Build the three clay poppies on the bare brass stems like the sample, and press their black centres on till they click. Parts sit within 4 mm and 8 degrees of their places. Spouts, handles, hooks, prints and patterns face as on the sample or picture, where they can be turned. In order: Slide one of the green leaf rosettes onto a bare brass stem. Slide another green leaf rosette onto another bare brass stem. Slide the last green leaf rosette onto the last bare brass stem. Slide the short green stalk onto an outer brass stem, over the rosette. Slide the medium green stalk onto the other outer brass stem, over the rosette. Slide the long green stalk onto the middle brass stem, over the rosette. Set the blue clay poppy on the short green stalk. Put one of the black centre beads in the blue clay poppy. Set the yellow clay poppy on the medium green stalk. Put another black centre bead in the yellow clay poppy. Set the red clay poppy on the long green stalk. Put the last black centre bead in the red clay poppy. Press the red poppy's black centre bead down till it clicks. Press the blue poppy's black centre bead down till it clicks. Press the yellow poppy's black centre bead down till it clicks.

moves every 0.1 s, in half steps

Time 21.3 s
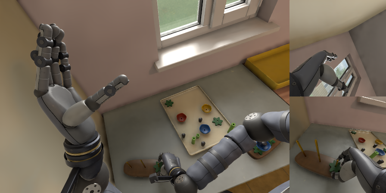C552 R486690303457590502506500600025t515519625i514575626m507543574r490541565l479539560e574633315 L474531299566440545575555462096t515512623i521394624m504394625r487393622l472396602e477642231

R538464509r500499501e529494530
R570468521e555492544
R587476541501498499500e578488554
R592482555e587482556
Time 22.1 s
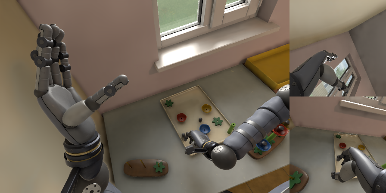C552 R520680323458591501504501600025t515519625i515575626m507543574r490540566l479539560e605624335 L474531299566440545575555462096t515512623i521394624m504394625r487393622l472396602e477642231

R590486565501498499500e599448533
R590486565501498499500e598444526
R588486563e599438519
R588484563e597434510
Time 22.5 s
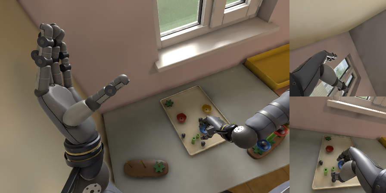C552 R540677337458591501503500600025t515519625i515575626m507543574r490540566l479539560e627612341 L474531299566440545575555462096t515512623i521394624m504394625r487393622l472396602e477642231

R588484563500498500500e595428501
R590486562e591426494
R590494565500498497500e582430486
R586506560e571440480
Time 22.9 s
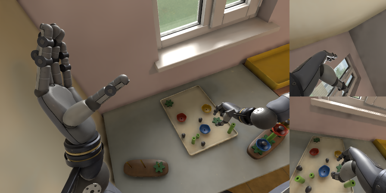C552 R559675350459591501502500600025t515519625i515575626m507543574r490540566l479539560e646597340 L474531299566441545575555462096t515512623i521394624m504394625r487393622l472396602e477642231

R571532552e545466481
R553556539e518492490
R530558522e500512494
R511544506e493518498
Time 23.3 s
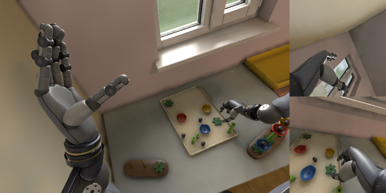C552 R569685357459591501502500600025t515519625i514575626m507543574r490540566l479539560e652593337 L474531299566440545575555462096t515512623i521394624m504394625r487393622l472396602e477642231

R501522501
R500506500
hold
hold
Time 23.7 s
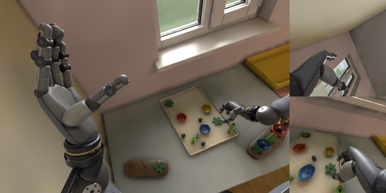C552 R569687358459591501502500600025t515519625i515575626m507543574r490540566l479539560e651595337 L474531299566440545575555462096t515512623i521394624m504394625r487393622l472396602e477642231

R490512498
R482524497
R480534499
R482536500t500506500i501494500
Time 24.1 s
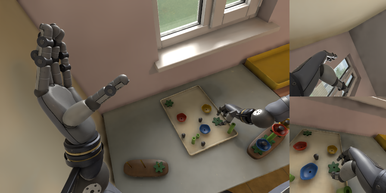C552 R565693357459591501502500600025t515519625i515575626m507543574r490540566l479539560e648599338 L474531299566440545575555462096t515512623i521394624m504394625r487393622l472396602e477642231

R489532499
R497524500t500506500i500494500
R500514500
Rt499507498i500494498r500500499l500500499
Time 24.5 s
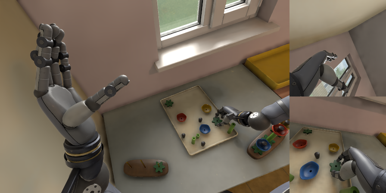C552 R564696357459591501502500600018t516523625i515571626m507543574r490540566l479539560e645602337 L474531298566440545575555462096t515512623i521394624m504394625r487393622l472396602e477642231

Rt499509498i501491498m500500498r500500498l500500498
Rt499509498i501490498m500500497r500500497l501500497
Rt499510498i501489498m500500497r500500497
Rt499511497i501488497m500500497r500500497l501501497
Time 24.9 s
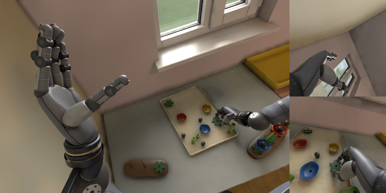C552 R564696357459591501502500600017t516524624i515570625m507543571r490540563l479539557e645602337 L474531299566440545575555462096t515512623i521394624m504394625r487393622l472396602e477642231

Rt499513497i502487497m500500497r500500497
hold
R501504499t499515497i502485497m500500497r500501497l500500498
R501492499t499516496i502484496m500500497l500500498
R499476499
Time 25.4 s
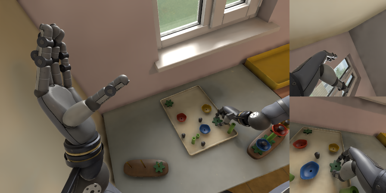C552 R564695357459591501502500600016t514525624i515569625m507544566r491541558l479540553e645602337 L474531299566440545575555462096t515512623i521394624m504394625r487393622l472396602e477642231

R489454496500498500500t500512497i502487497m500501497r499501498l500501498
R474440489500494500500t501506499i501493499e503472513
R446448478500484500500m500501499r500501499l500501499e482488519
R418468468500476500500r500501500e460510522
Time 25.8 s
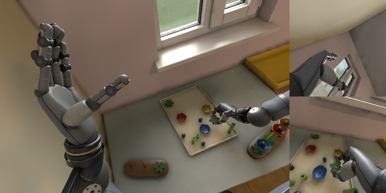C552 R556684354459591497494500600018t514524624i515569626m507545564r490542557l478541552e645598340 L474531299566440545575555462096t515512623i521394624m504394625r487393622l472396602e477642231

R403480463500474500500e443522524
R400482463500474500500e436520525
R402482462500474500500e432520523
R403482463500474500500e428518521
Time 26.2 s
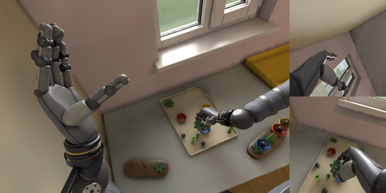C552 R534681345461591490475500597018t514524624i515569626m507545564r490542557l478541552e632603345 L474531299566440545575555462096t515512623i521394624m504394625r487393622l472396602e477642231

R403482463500474500500e425514521
R402482462500474500500e422510518
R402484462500474500500e418508516
R402482462500474500500e416504513
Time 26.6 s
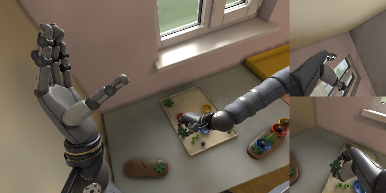C552 R513677337464591482456500590018t514524624i515569626m507545564r490542557l478541552e615605349 L474531299566440545575555462096t515512623i521394624m504394625r487393622l472396602e477642231

R403482463500474500500e414498512
R403482463501474501500m500500501e413494508
R403482460500474500500t502508498e411492502
R403482460500474500500r500500501l500500501e409488497
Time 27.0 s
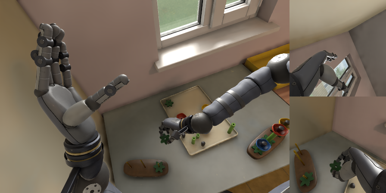C552 R495674329467592476441500581018t515524624i515569626m507545564r490542557l478541552e596604350 L474531299566440545575555462096t515512623i521394624m504394625r487393622l472396602e477642231

R403480463500474500500m500500501e408482496
R403482463500474500500m500499502r500500502l501500502e408480490
R402482462500474500500t500507499l501499502e408476483
R403482463500476500500m500500502r500499502e408472477
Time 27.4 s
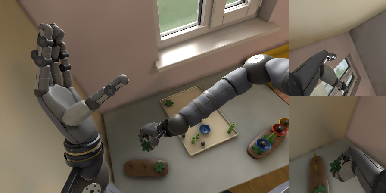C552 R471670320474592469425500566017t515524624i515569626m507544566r490542559l479540554e575600348 L474531299566440545575555462096t515512623i521394624m504394625r487393622l472396602e477642231

R409482463500476503500e411470475
R417484467500478503500
R439488477500484500500m500500501
R460492485500490500500
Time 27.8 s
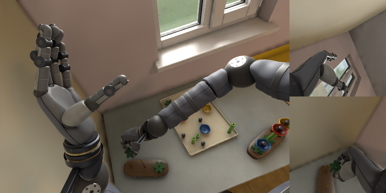C552 R455667313478591466416500555018t515524624i515569626m507544568r490541560l479540554e558594342 L474531299566440545575555462096t515512623i521394624m504394625r487393622l472396602e477642231

R482496495
R496498498
Rm500500498r500501499l500501499
Rr500501498
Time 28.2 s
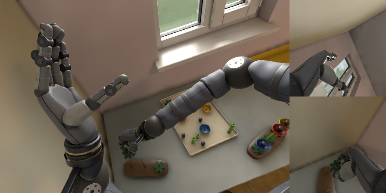C552 R454667313478591466416500554018t515524624i515569626m507544567r490542560l479541554e556593341 L474531299566440545575555462096t515512623i521394624m504394625r487393622l472396602e477642231

R500500497m500500498l500501498
R499500490m500500498r500500498
R496502480500502500500e499518490
R492502467e500534482
